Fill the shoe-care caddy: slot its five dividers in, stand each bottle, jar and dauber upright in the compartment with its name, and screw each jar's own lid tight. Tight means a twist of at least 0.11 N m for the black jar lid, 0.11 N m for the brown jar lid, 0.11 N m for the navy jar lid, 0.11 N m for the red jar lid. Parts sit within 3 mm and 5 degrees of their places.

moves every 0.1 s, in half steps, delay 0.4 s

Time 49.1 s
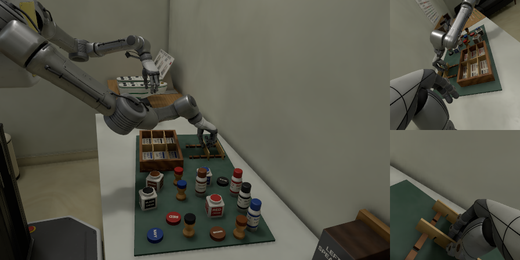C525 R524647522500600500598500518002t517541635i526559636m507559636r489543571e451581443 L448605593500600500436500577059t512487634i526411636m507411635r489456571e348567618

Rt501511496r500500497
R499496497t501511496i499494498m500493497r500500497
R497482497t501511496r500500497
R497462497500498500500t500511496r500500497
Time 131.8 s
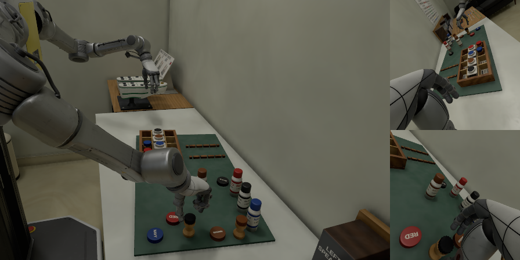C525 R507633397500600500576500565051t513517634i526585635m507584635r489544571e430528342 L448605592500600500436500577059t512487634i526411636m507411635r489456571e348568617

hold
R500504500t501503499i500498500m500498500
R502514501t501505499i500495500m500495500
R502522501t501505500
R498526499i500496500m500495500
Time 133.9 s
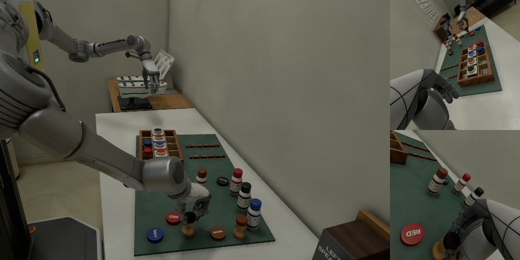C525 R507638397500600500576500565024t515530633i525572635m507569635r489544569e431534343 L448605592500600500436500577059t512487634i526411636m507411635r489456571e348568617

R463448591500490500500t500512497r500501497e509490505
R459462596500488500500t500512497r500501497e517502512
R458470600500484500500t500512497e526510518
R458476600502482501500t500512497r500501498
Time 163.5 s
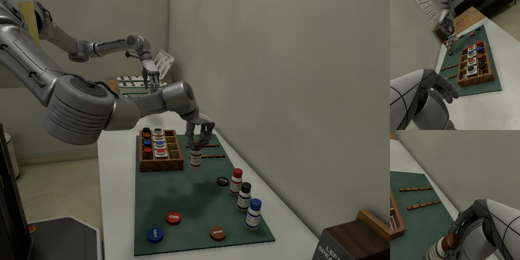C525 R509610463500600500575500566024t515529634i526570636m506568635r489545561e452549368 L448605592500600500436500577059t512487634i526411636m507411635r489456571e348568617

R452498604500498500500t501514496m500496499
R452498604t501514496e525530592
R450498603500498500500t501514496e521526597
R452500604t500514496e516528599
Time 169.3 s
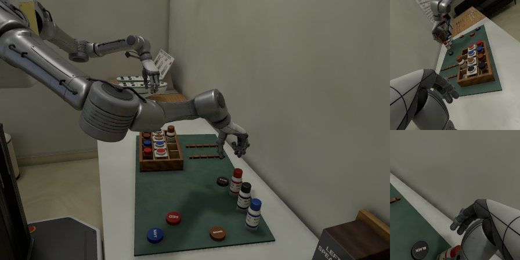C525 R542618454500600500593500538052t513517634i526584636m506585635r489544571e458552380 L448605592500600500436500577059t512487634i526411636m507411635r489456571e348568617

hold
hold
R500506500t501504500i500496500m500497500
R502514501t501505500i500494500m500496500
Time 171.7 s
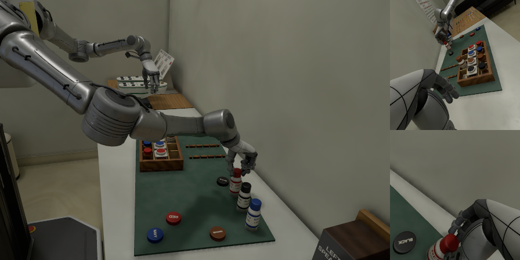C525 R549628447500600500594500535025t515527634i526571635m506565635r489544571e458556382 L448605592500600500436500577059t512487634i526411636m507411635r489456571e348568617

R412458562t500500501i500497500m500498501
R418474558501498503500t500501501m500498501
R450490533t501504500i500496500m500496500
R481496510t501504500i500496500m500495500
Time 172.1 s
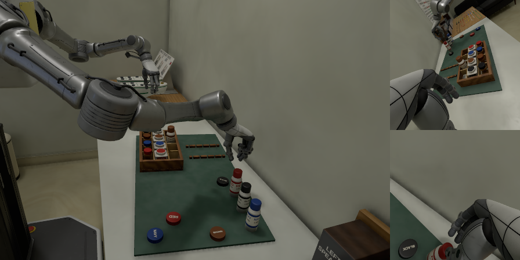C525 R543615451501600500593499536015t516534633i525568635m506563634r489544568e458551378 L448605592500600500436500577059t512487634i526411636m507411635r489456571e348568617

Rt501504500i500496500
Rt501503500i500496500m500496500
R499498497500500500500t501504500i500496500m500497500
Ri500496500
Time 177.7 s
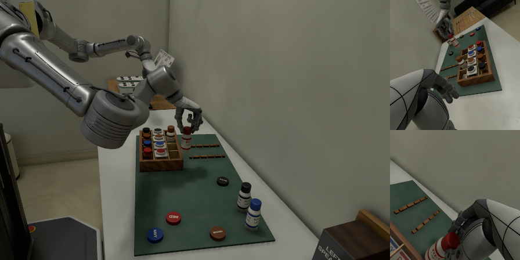C525 R497609485501600500592499540023t515531634i526571635m507568635r489547560e458561386 L448605593500600500436500577059t512487634i526411636m507411635r489456571e348568617

Rt501517495e497504501
Rt501517495
Rt501517495
Rt501517495
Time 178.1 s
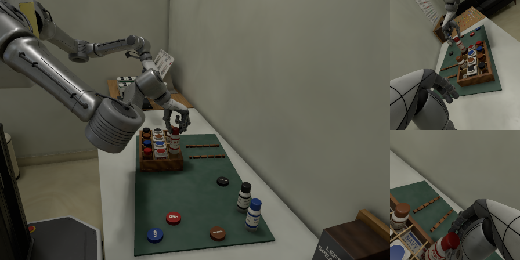C525 R489616490500600499592500540023t515531634i526571635m507568635r489547560e456567391 L448605593500600500436500577059t512487634i526411636m507411635r489456571e348568617

Rt501517495
Rt501517495
Rt501517495
R499498497t501517495
Rt501517495
Rt501517495
R499498497t501517495
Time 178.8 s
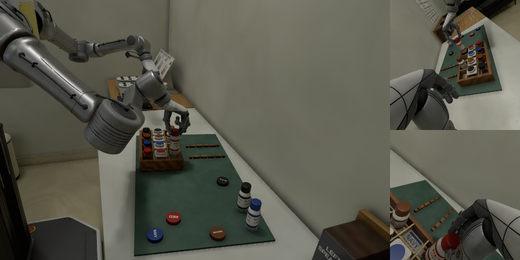C525 R489616490500600500592500540023t515531634i526571635m507568635r489547560e456567391 L448605593500600500436500577059t512487634i526411636m507411635r489456571e348568617

R499500496503500499500t501517495
R496502492505500498500t501517495
R494512492505500498500t501517495
R497526497503500497500t501517495
R498538499t501517495
R498544499t501517495
R499540497t501517495
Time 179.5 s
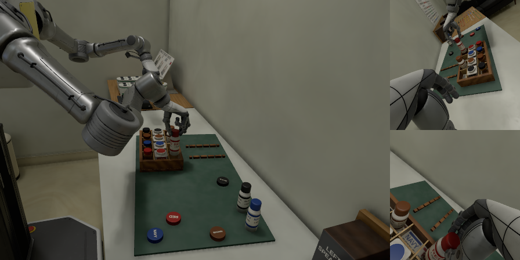C525 R489616489501600502592499540023t515531634i526571635m507568635r489547560e456567389 L448606593500600500436500577059t512487634i526411636m507411635r489456571e348568617

R499528497t501517495
R497516497t501517495
Rt501517495
R498500499t501517495
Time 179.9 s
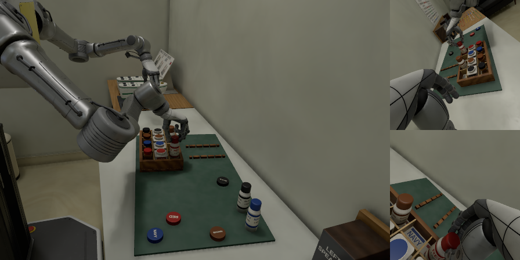C525 R489626489502600502592497540023t515531634i526571635m507568635r489547560e452573389 L448606593500600500436500577059t512487634i526411636m507411635r489456571e348568617

Rt501517495
Rt501517495
R499500497t500509498i499495499m500496499
R499502497t500501500i500499500m500499500
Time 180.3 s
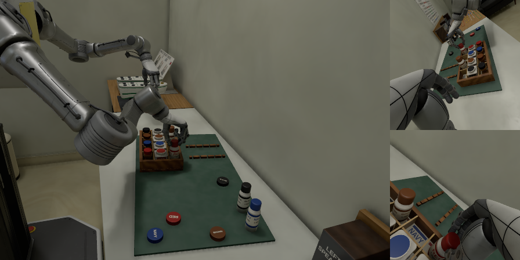C525 R489628489502600502591497540023t515531634i526571635m507568635r489547560e451574389 L448605593500600500436500577059t512487634i526411636m507411635r489456571e348568617

Rt500499500i500501500m500501500
hold
Rt500499500i500501500m500501500
Ri500501500m500501500
Rt499496500i500505500m500506500
R499496497t499492500i500508500m500511500r500498505
R499484497t498490500i500510500m500513500e510486501
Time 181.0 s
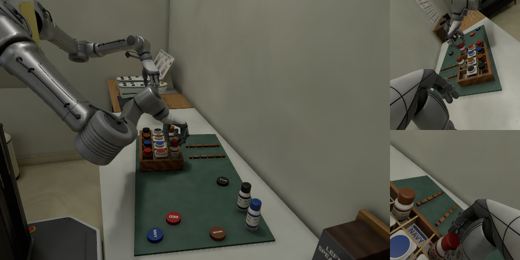C525 R489628489502600502592497540026t515529634i526573635m507569635r489547560e451574389 L448606593500600500436500577059t512487634i526411636m507411635r489456571e348568617

R499466497i499508500r500499506
R511454487i499504500r500499506
R534452465
R557460442m500501500r500499504
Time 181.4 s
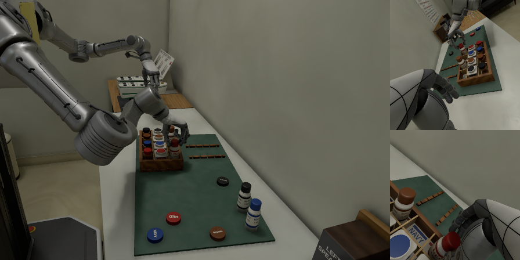C525 R489628489502600502592497540040t514523634i526579635m507578635r489546563e451573389 L448605593500600500436500577059t512487634i526411636m507411635r489456571e348568617

R570474427499502502500r500499502
R575490421e500452451
R578496419
R577496421500502500500
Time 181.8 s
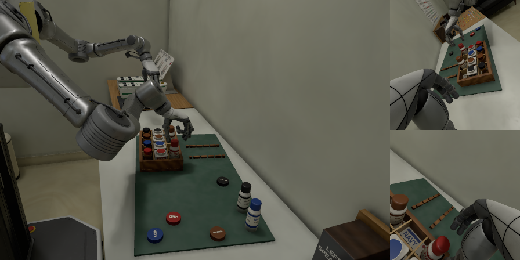C525 R494619485502600502591497540051t513517634i525585635m507584635r489544570e454566384 L448606593500600500436500577059t512487634i526411636m507411635r489456571e348568617

R575498421498504499500
R575498421
R577498421500504500500e502466482
R577498421
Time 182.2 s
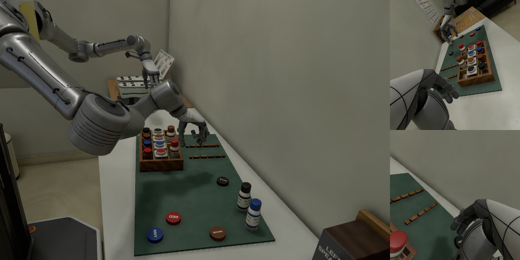C525 R510617469501600502592499539052t513517634i525585635m507585635r489543571e453557374 L448605592500600500436500577059t512487634i526411636m507411635r489456571e348568617

R575498421500502500500
R574498422498502499500
R574498422
R574504424498502499500
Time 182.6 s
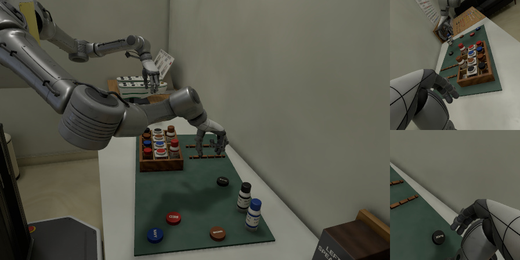C525 R526617453500600501593499537052t513517634i525585635m507585635r489543571e453550369 L448605592500600500436500577059t512487634i526411636m507411635r489456571e348568617

R570510427
R554518443
R534524463499502497500
R515522482
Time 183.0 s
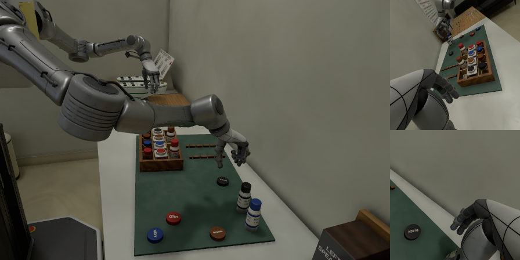C525 R542618437500600500593500537052t513517634i525585635m507585635r489543571e454546369 L448605592500600500436500577059t512487634i526411636m507411635r489456571e348568617

hold
R498500499
hold
hold
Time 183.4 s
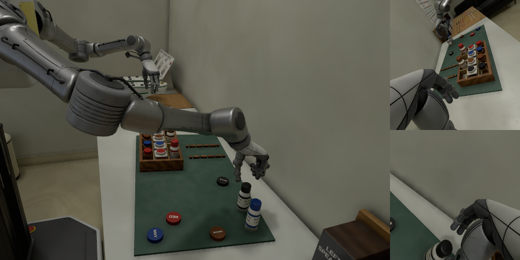C525 R552622426499600500593501536052t513517634i525585635m507585635r489543571e456547372 L448605592500600500436500577059t512487634i526411636m507411635r489456571e348568617

hold
hold
R496498501
hold
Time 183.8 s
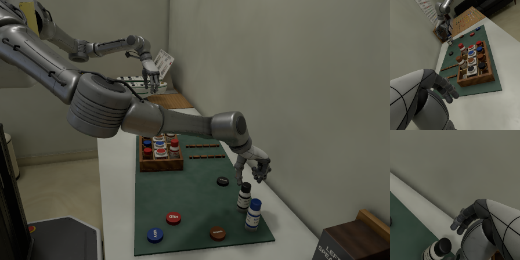C525 R553623426500600500594500535052t513517634i525585635m507585635r489543571e456547372 L448605592500600500436500577059t512487634i526411636m507411635r489456571e348568617

R497498501
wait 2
R497506501t500502500i500498500m500498500
R497514501t501505500i500495500m500495500
R497524501t501505500m500495500
R497528501t501505500i500495500m500495500e505516517
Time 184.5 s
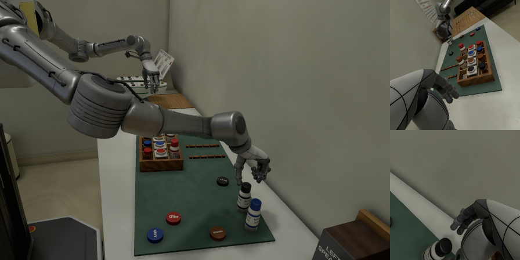C525 R553623426500600500594500535052t513517634i525585635m507585635r489543571e456547373 L448605592500600500436500577059t512487634i526411636m507411635r489456571e348568617

R496524501t501504500i500495500m500495500e504508512
R498514499t501504500i500495500m500495500e504510512
R498506499t501504500i500495500m500495500e503508510
R496504501t501504500i500495500m500495500
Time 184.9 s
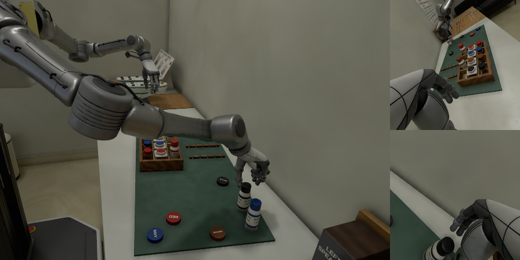C525 R553626427500600500594500535044t514521634i525581635m507581635r489543571e456549374 L448605592500600500436500577059t512487634i526411636m507411635r489456571e348568617

Rt501504500i500495500m500495500
Rt501505500i500495500m500495500
Rt500500499i500499500m500495500
Rt500499500m500498500
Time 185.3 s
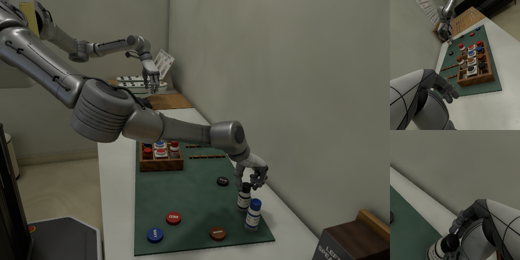C525 R553630427500600500594500535031t515527634i525574635m507574635r489543571e456551375 L448605592500600500436500577059t512487634i526411636m507411635r489456571e348568618

Rt501507499i500496499m500498499r500500499
R498498499t501514497i499493498m500497498r500500497
Rt501513497
R498496499t501512497m500496498r500500497
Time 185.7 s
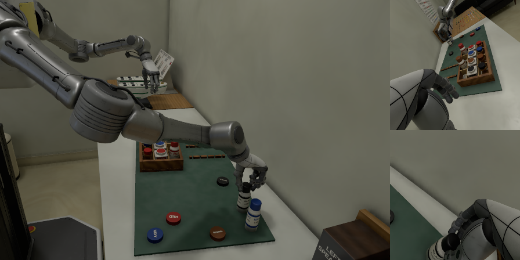C525 R552630427500600500594500535027t515527634i525571636m507568636r489543571e456551375 L448605592500600500436500577059t512487634i526411636m507411635r489456571e348568618

R498480499t501511498r500500497
R497460501t501511498r500500497
R494432506t501512497i499493498r500500497
R489410513t501512497i499492498m500495499r500501497
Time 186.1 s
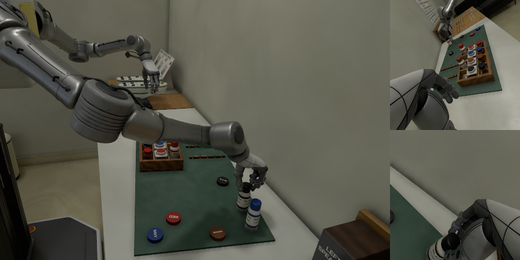C525 R552631427500600500594500535024t515529634i526571636m507569635r489543569e456551375 L448605592500600500436500577059t512487634i526411636m507411635r489456571e348568618

R477400528t501514496m500495498r500501497
R467402544502498501500t501515496i499491498m499494498r500501497
R459412562502496501500t501515496e508462496
R450426574499496502500t501515496r500501498e513468507
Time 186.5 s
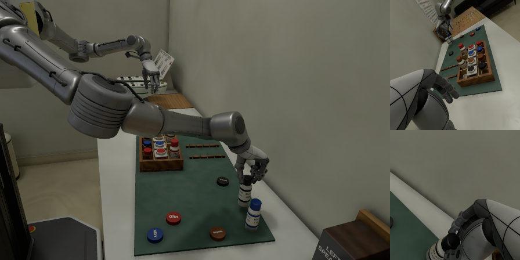C525 R552619428501600500594500535024t515530634i526571636m507568635r489544564e456545371 L448605592500600500436500577059t512487634i526411636m507411635r489456571e348568618

R444440584499496502500t501515496e512482513
R439454587499496502500t501515496r499502499e516492521
R437464592499494502500t501515496e518500528
R437472594499494502500t501514496i498490497e521506535
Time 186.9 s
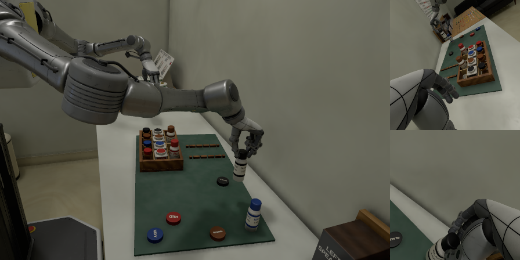C525 R544601440501600500593499537023t515530634i526571636m506568635r489545561e456537369 L448605592500600500436500577059t512487634i526411636m507411635r489456571e348568617

R436478596502492501500t501514496e522512540
R435484594502492501500t501514496e522516544
R435488594500492500500t501515496e524516551
R436492596499494502500t501515496e527518561
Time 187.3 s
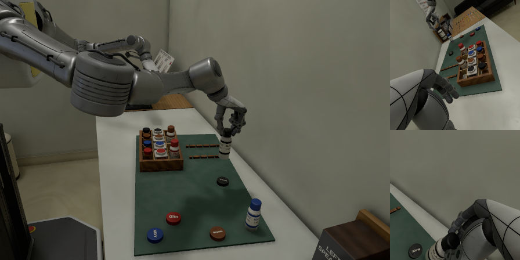C525 R532593458500600500592500540023t515530634i526571636m506568635r488547560e459536373 L448605592500600500436500577059t512487634i526411636m507411635r489456571e348568617

R436494596499494502500t501515496e526520564
R434496595500492500500t501515496e524524570
R435498594500492500500t500515496e521522571
R435498594502492501500t500515496e520520575
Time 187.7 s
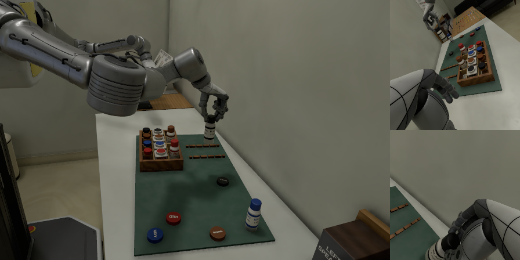C525 R521591475501600500590499544023t515530634i525570636m506568635r488547560e463539379 L448605592500600500436500577059t512487634i526411636m507411635r489456571e348568618

R437498594502494501500t500515496m501495498e519516583
R435500594500494500500t500515496
R437502594500494500500t500515496
R435506594500494500500t500515496
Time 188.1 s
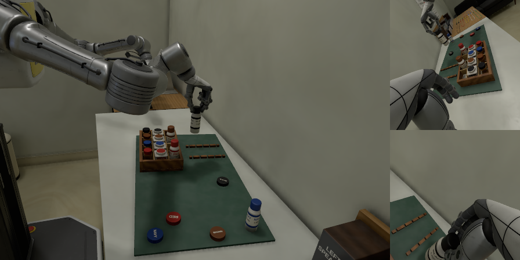C525 R506591498500600500587500549023t515530634i525570636m506568635r488547560e468544397 L448605592500600500436500577059t512487634i526411636m507411635r489456571e348568617

R437510592t500515496
R436518590500496500500t500515496e496522594
R441536583t500515496e490526588
R449554573t500515496e481536576
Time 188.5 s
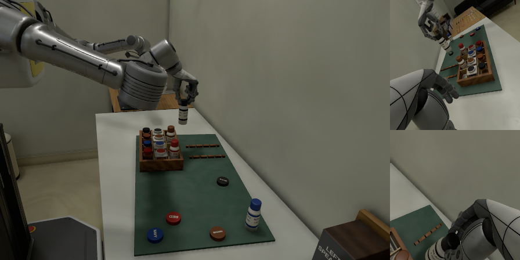C525 R493592518500600500585500552023t515530634i526570636m507568635r488547560e471548415 L448606593500600500436500577059t512487634i526411636m507411635r489456571e348568617

R466574547502498501500t500515496e476546549
R482588521t500515496e476550521
R496576501t500515496e480544503
R498554495503500499500t500515496e485532499
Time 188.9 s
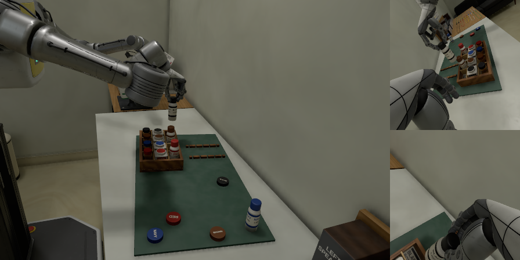C525 R482597534500600499584501554023t515530634i526570636m507568635r488547560e470552429 L448606593500600500436500577059t512487634i526411636m507411635r489456571e348568618

R500528494t500515496
Rt500515496
R499498497t500515496
Rt500515496
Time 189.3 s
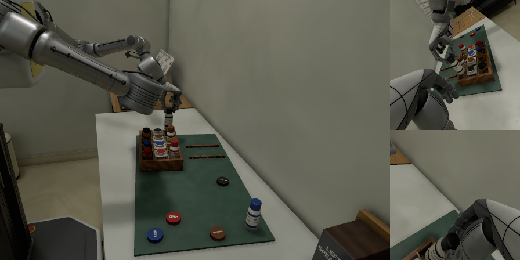C525 R479614539500600500584501555023t515530634i526570636m507568635r488547560e465562435 L448606592500600500436500577059t512487634i526411636m507411635r489456571e348568617

Rt500515496
Rt500515496m500496498
R499498496t500515496
R500496494t500515496
Rt500515496
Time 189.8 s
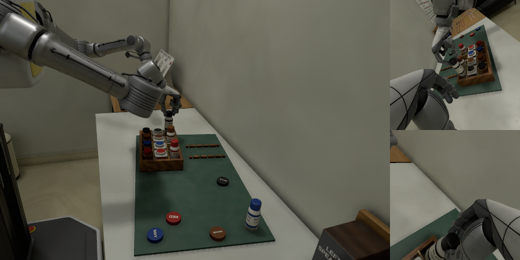C525 R479616539500600500584500555023t515530634i526570636m507568635r488547560e464563435 L448606593500600500436500577059t512487634i526411636m507411635r489456571e348568618

Rt500515496
Rt500515496i499490497
Rt500515496
R501500496t500515496
R504502495504500499500t500515496
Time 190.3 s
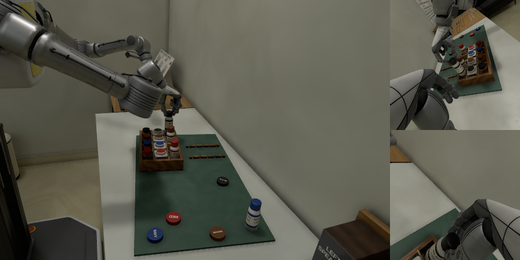C525 R479616539500600500584500555023t515530634i526570636m507568635r488547560e464563435 L448606593500600500436500577059t512487634i526411636m507411635r489456571e348568618

R505510493t500515496
R502524494t500515496
R499536496502500501500t500515496
R499542497t500515496
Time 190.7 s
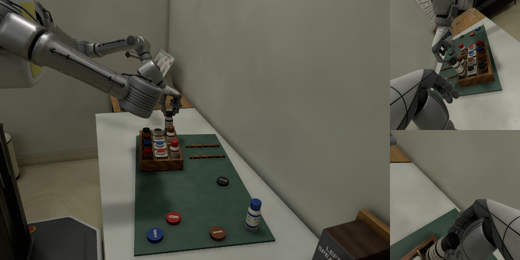C525 R480616538500600500584500555023t515530634i526570636m507568635r488547560e464563434 L448606593500600500436500577059t512487634i526411636m507411635r489456571e348568618

R499540497t500515496
R499530497t500515496
R497518497t500515496m499496499e496504505
Rt500515496
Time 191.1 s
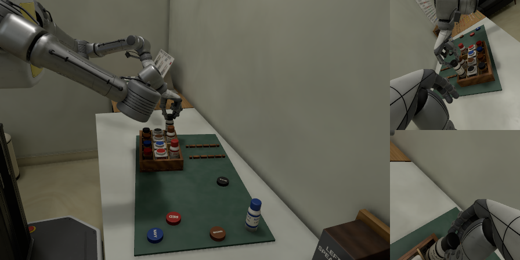C525 R480621538500600502584499555023t515530634i526570636m507568635r488547560e463566433 L448605593500600500436500577059t512487634i526411636m507411635r489456571e348568618

Rt500515496
Rt500515496
Rt500515496
R499500497t500508498i499494498m500498499
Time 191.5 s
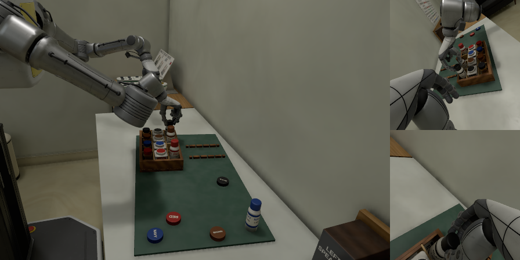C525 R480628538500600502584499554023t515530634i526570636m507568635r488547560e461569433 L448605593500600500436500577059t512487634i526411636m507411635r489456571e348568618

R499502497t500501500i500499500m500499500
Rt500499500i500501500m500501500
hold
Rt500499500i500501500m500502500
Ri500501500
Rt499496500i500505500m500505500
R498494499t499493500i499508500m500509500r500498505
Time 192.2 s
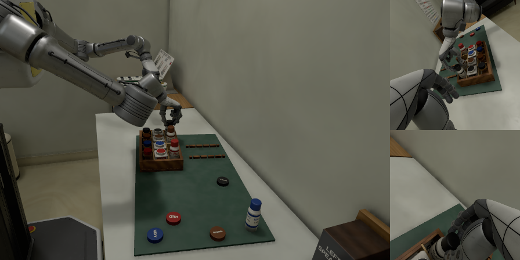C525 R480628538500600502584499554026t515528634i527572636m506569635r488547560e461569433 L448606593500600500436500577059t512487634i526411636m507411635r489456571e348568617

R498484499t499491500i499510500m500512500r501497507
R499466497t499492500i499508500m500510501r501497507
R509454482t499496500r500499506
R525452454500504500500m500503500
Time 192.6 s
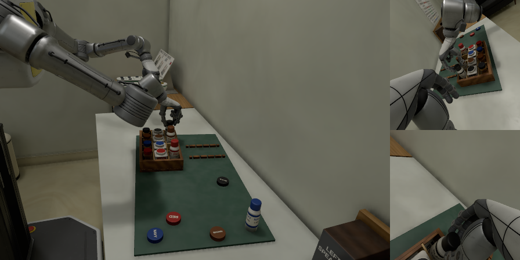C525 R480628538500600502584499554032t514526634i526575636m506572635r488547560e461569433 L448606593500600500436500577059t512487634i526411636m507411635r489456571e348568617

R541460426500506500500r500500503e521468435
R550476407500506500500
R555490399498506499500
R555498399497508501500
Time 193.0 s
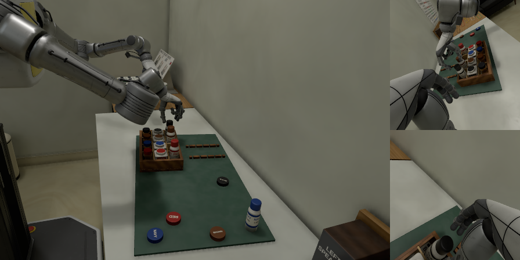C525 R482622536500600503584499554051t513517634i525584636m506584636r489544569e462567432 L448606593500600500436500577059t512487634i526411636m507411635r489456571e348568617

R557498399499510502500e498478421
R555498401500512500500e496476422
R555498399500514500500e492478427
R555500401500514500500e490480433
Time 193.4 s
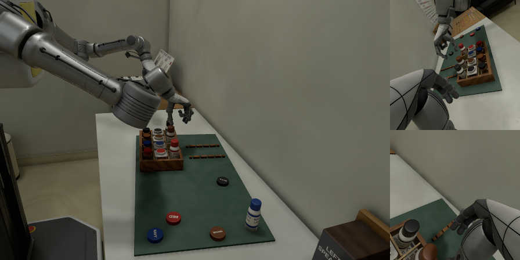C525 R494617515500600502587499549052t513517634i525585636m506585635r489543571e465561412 L448605592500600500436500577059t512487634i526411636m507411635r489456571e348568617

R557498399498514499500
R555500399498516499500
R555498401500518500500
R555498401500518500500e486478450
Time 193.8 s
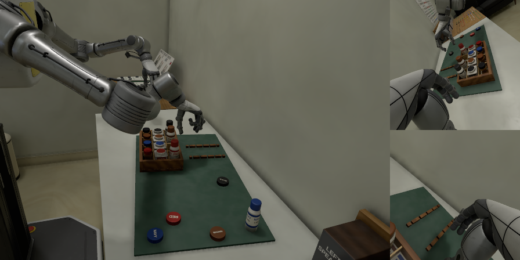C525 R505617495500600502591499541052t513517634i525585636m506585635r489543571e463557395 L448605593500600500436500577059t512487634i526411636m507411635r489456571e348568617

R556498401498518499500e488474455
R555498401498518499500e489476460
R555498401498518499500e486480461
R555498401500516500500e487480466
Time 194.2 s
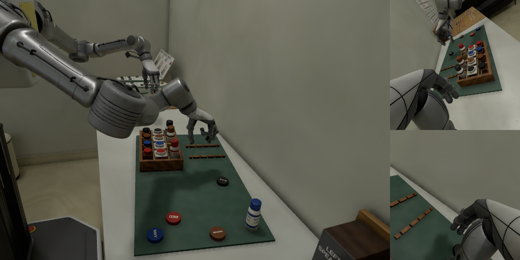C525 R516618477500600502595499532052t513517634i525585636m506585635r489543571e461554386 L448605592500600500436500577059t512487634i526411636m507411635r489456571e348568617

R555498401500514500500
R555498401498514499500
R555498401498514499500
R554498402498512499500
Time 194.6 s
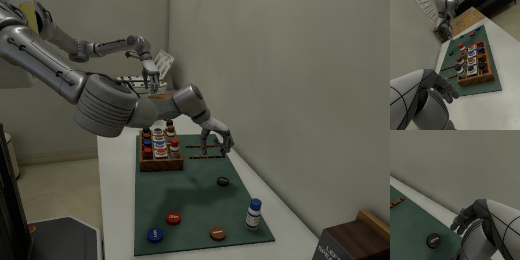C525 R529617454500600501598500518052t513517634i525585636m506585635r489543571e457547374 L448605592500600500436500577059t512487634i526411636m507411635r489456571e348568618

R555498401500510500500e498484489
R554498402501510498500e499484491
R554502402499508497500e503492499
R552510408499506497500e504500506
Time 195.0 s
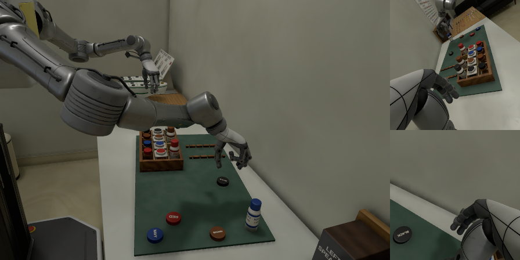C525 R541617433500600500600500509052t513517634i525585636m506585635r489543571e454544368 L448605592500600500436500577059t512487634i526411636m507411635r489456571e348568617

R542516424498506499500
R526524450
R513522475501502498500
R503512491
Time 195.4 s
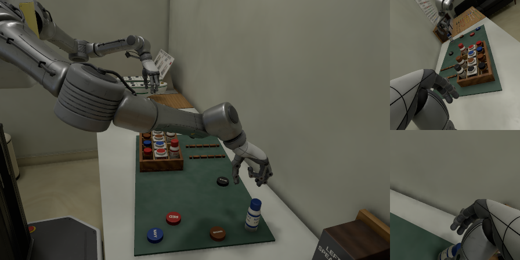C525 R552619413500600500600500504052t513517634i525585636m506585635r489543571e454541367 L448605592500600500436500577059t512487634i526411636m507411635r489456571e348568617

hold
hold
hold
hold
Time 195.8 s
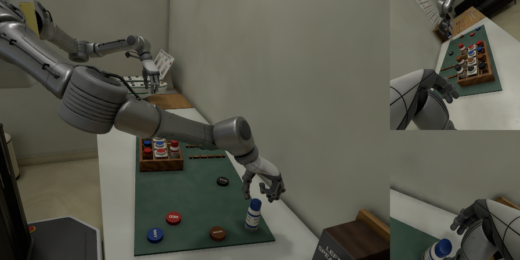C525 R557623406500600501600500502052t513517634i525585636m506585635r489543571e455543368 L448605592500600500436500577059t512487634i526411636m507411635r489456571e348568617

R497498501
R497498503
hold
R495498502
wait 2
